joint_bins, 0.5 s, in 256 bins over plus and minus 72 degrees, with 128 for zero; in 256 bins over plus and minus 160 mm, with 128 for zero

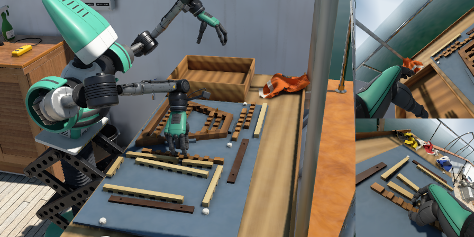R joints 131 21 -117 100 95 -100 160, 515 -109 899, 12 6 -99, 5 -100 -5, 6, tips 15 30 124, 21 68 125, 6 34 76, -13 69 121, -19 33 63. L joints 57 83 0 99 84 -98 9, 462 473 1101, 0 0 -100, -100 0 0, 96, tips 15 12 123, 21 -106 124, 4 -106 125, -12 -107 122, -28 -104 102. Torso joints 165. Base. Camera 918 -1235 1677, -31 82 -48, 95 32 -6

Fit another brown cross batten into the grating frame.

126 133 129 132 127 133 131 17 128 128 128 128 128 128 128 128 128 128 128 128 128 128 128 128 128 128 128 128 128 128 255 128 128 128 128 128 128 128 128 128 128 128 128 128 128 128 128 128 128 128
